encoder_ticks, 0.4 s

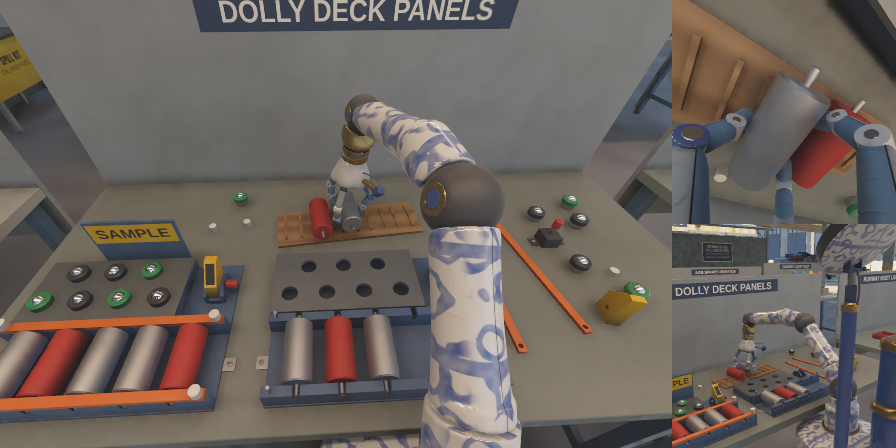R joints 9 43 29 62 -11 79 -81, 621 100 901, -2 15 -99, -11 98 15, 61, tips 0 -41 148, 33 19 146, -32 18 146. Torso joints 388. Base. Camera 23 147 1418, 73 -3 -69, -5 -100 0
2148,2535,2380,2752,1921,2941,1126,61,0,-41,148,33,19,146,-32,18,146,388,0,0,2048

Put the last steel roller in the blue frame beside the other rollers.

2174,2471,2398,2794,1931,2965,1131,47,0,-29,146,28,10,144,-28,11,145,388,0,0,2048
